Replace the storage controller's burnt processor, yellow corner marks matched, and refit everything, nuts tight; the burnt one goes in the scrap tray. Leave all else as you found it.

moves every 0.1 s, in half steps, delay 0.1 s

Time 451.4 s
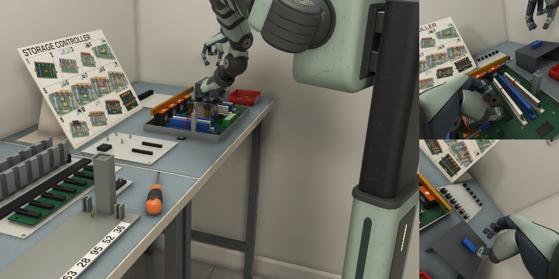C521 R508585674499600500406499535028t512519604i520560605m505559605r492534556e578500627 L510603614517587547594500465022t513480604i520445605m505445605r492467555e509506549

Lt500501500i500505500m500505500
Li500505500m500505500
Li500500499m500505500
Lt501490498i499505498m500504498
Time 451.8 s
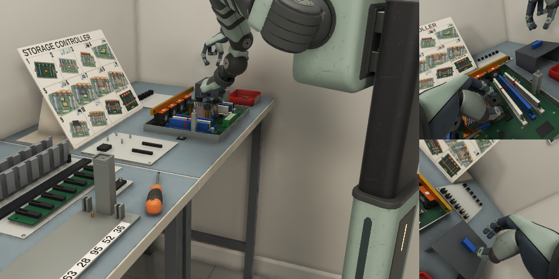C521 R508585674499600500406499535028t512519604i520560605m505559605r492534556e578500627 L510603614517587547594500465017t513480604i520450606m505450605r492467555e509506549

Lt503471490i497514494m499512493r500500498
Lt504464484i497518492m499515490
L501498496500502500500r500500497
L501498498500516500500i495519492m500515492
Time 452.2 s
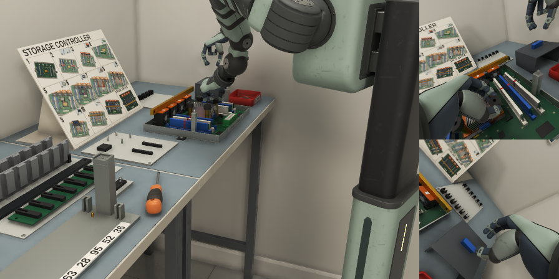C521 R508585674499600500406499535028t512519604i520560605m505559605r492534556e578500627 L510603614517587546594500465012t512476604i521451605m504452604r492466554e509506549

L496498499500530500500t505466483i491517492m502515492r500500498
L496498500502536501500i491517492m502516492r500500498
L496498500502536501500t505464480i493521489m501517491r500500498
L496498499500536500500t506459476i494524487m501518490r500500498
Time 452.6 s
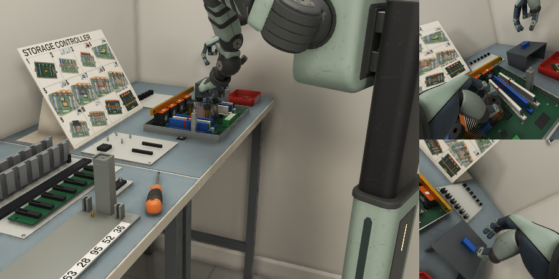C521 R508585674499600500406499535028t512519604i520560605m505559605r492534556e578500627 L510603614526587542586500448011t513476604i521451605m503453603r492466552e505504546

L497496501500536500500t505457473i494526485r500500498
L499496502501536498500t503456472r500499498
L499496502503534499500r500499498
L500494500503522499500m500514492
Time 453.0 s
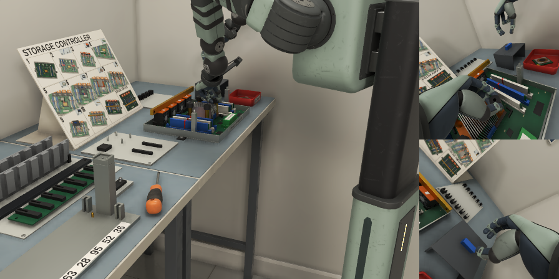C521 R508585674499600500406499535028t512519604i520560605m505559605r492534556e578500627 L510603614536587533569500427010t517476604i521452605m504456602r492466549e501503542

hold
L503494499500502500500t501456472i493526485r500499499
L503494499
Lt500463481i494520490m500511494
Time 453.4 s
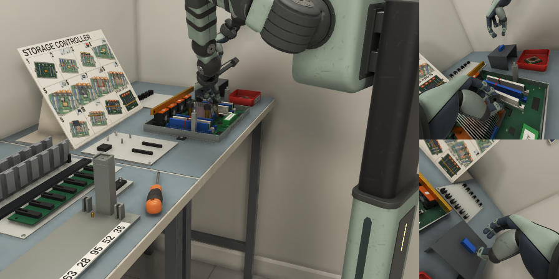C521 R507585674499600500406499535028t512519604i520560605m505559605r492534556e578499627 L510603614539587530561500421010t517476604i522451605m504456603r492465548e499504541

Lt499487496i498507497m500504498
Lt500501500i500499500m500499500r500501501
hold
Li500499500m500499500
Lt500500499m500499500
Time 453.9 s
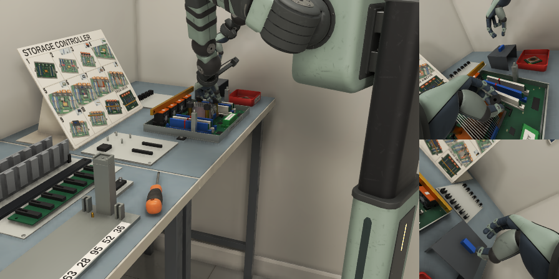C521 R507585674499600500406499535028t512519604i520560605m505559605r492534556e578499627 L510603614539587530561500421014t518479605i522449606m504455603r492466548e499504541

Lt500502499i500498499m500497500
Lt498504500i500493500m501490501r500500502
Lt496507500i499489499m501484501r500501504
Lt496505500i498489500m501481501r500501505
Lt497503500i498494500m501489501r500500505
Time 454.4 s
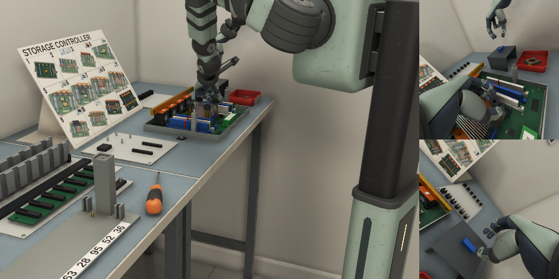C521 R508585674499600500406499535028t512519604i520560605m505559605r492534556e578499627 L510603615539587530561500421029t515483604i522441605m504443604r492466551e499504541

Lt498500500m501497501
L500500496500498500500r500500502
L500500496500492500500
L502498494500482500500r500500501
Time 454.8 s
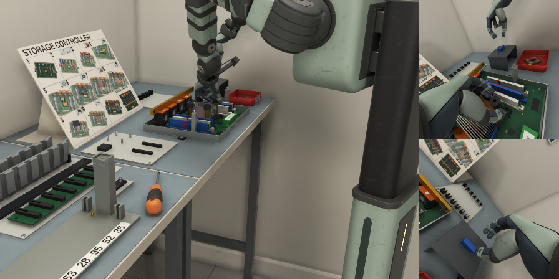C521 R508585674499600500406499535028t512519604i520560605m505559605r492534556e578500627 L510603615539587531562500421035t513485604i520437605m505437605r492466555e499504541

L504500495500466500500
L504500495500452500500
L503502493500448500500
L501502492500448500500
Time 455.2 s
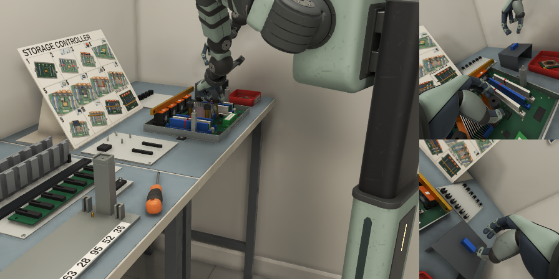C521 R508585674499600500406499535028t512519604i520560605m505559605r492534556e578500627 L510603614529587540581500442034t513484604i520437605m506438605r492466555e503503544

L502498494500460500500
L501498496500474500500
L501498496500486500500
hold
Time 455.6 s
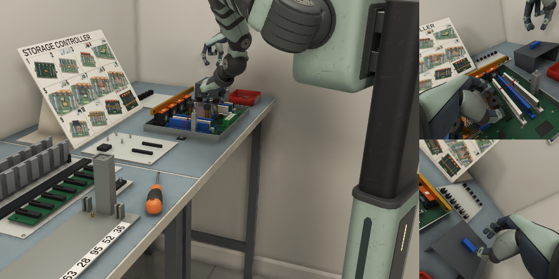C521 R508585674499600500406499535028t512519604i520560605m505559605r492534556e578500627 L510603614518587547593500464035t513484604i520437605m506437605r492466555e508506549

hold
hold
L499500497499502502500t500497500i500503500m500503500
Lt500496500i500505500m500505500
hold
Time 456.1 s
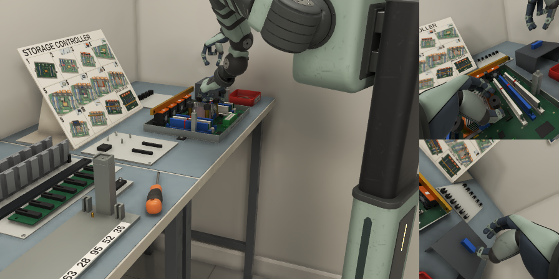C521 R508585674499600500406499535028t512519604i520560605m505559605r492534556e578500627 L510603614517587546594501465034t513484604i520438605m506438605r492466555e509506549

Lt500496500i500505500m500505500
Li500505500m500505500
Lt500497500
Lt500502500i500505500m500505500
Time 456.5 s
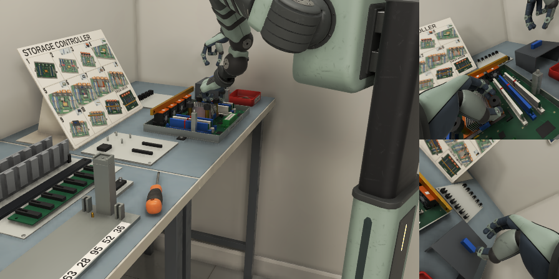C521 R508585674499600500406499535028t512519604i520560605m505559605r492534556e578500627 L510603614517587546593501464024t513480604i520444605m506444605r492466555e509506549

Li500505500m500505500
Li500505500m500505500
Li500505500m500505500
Li500505500m500505500
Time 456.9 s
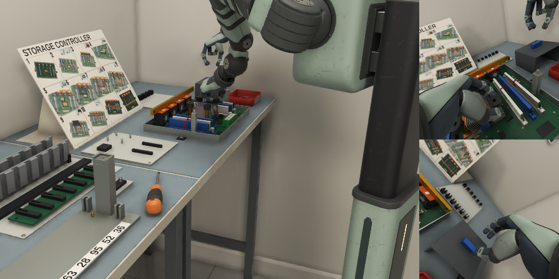C521 R508585674499600500406499535028t512519604i520560605m505559605r492534556e578500627 L510603614517587546593501464020t513482604i520449605m506450605r492466555e509506549

L501498496t500495499i499502499m500502499
Lt502479494i498509496m499508495r500500498
L503498497500502500500t504462484i496517491m498516490
L501498496500516500500t506456475i495523487m498521486r500500497
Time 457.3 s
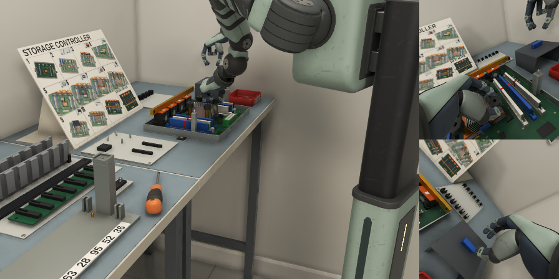C521 R508585674499600500406499535028t512519604i520560605m505559605r492534556e578500627 L510603614517587546593501464014t512478604i520451605m505452605r492466555e509506549

L499498497500530500500i495523487m498521486
L498498499500536500500t507457474i494526486m497523485r500500498
L498496499502536501500m498522487r500500498
L498496499502536501500m498520488r500500498
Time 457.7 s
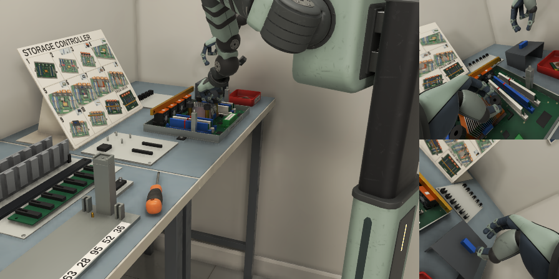C521 R507585674499600500406499535028t512519604i520560605m505559605r492534556e578499627 L510603614526587541584501445011t514477604i520452605m505455603r492466552e505504546

L500496500501538498500t505456473r500500498
L502496501501538498500
L502494501500536500500t502455472m499517489r500500498
L503494499500522500500
